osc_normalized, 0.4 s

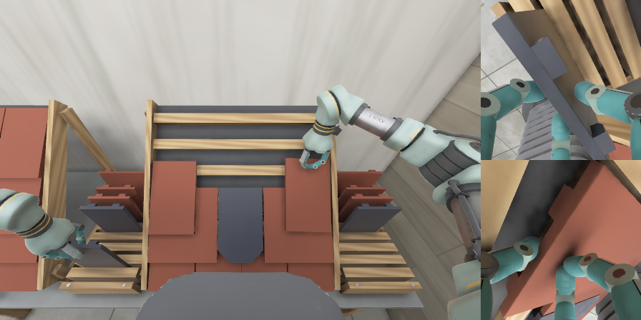R 567 -250 1104, 5 0 -100, -100 0 -5, 18, tips 0 -28 150, 2 11 145, -7 9 143. L 315 522 962, 0 0 -100, 100 0 0, 29, tips 0 23 147, 20 -12 147, -19 -11 147. Base. Head 0 42. Camera 107 2 1538, 74 0 -67, 0 -100 0

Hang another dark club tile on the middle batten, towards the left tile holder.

[-0.001, 0.000, -0.012, 0.003, 0.015, 0.002, 1.00, 0.000, -0.152, 0.087, 0.178, 0.133, 0.146, -0.174, 0.109, 0.134, 0.000, 0.000, 0.000, 0.000, 0.000, 0.000, 0.73, 0.000, -0.033, -0.001, -0.027, 0.019, -0.001, 0.027, 0.013, -0.001, 0.000, 0.000, 0.000, 0.000, 0.000]
